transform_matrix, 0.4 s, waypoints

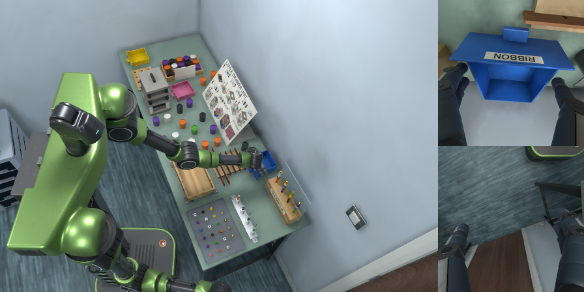R 459 -384 179, 0 0 -100, -9 100 0, 126, tips 0 -75 146, 12 74 147, -12 74 147. L 697 412 65, 39 16 -91, -39 92 0, 126, tips 0 73 146, 12 -71 147, -12 -72 146. Base. Camera 366 -498 1669, 6 53 -84, 100 0 7
right matrix: -0.996 -0.087 -0.001 0.459 -0.087 0.996 0.004 -0.384 0.001 0.004 -1.000 0.179; gripper: 0.126; thumb: 0.000 -0.075 0.146; index: 0.012 0.074 0.147; middle: -0.012 0.074 0.147
left matrix: -0.838 -0.385 0.386 0.697 -0.349 0.923 0.164 0.412 -0.420 0.003 -0.908 0.065; gripper: 0.126; thumb: 0.000 0.073 0.146; index: 0.012 -0.071 0.147; middle: -0.012 -0.072 0.146
base: 0.000 0.000 0.000

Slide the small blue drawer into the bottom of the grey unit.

left matrix: -0.838 -0.385 0.387 0.696 -0.349 0.923 0.163 0.413 -0.420 0.002 -0.907 0.054; gripper: 0.093; thumb: 0.000 0.063 0.147; index: 0.012 -0.061 0.148; middle: -0.012 -0.060 0.147
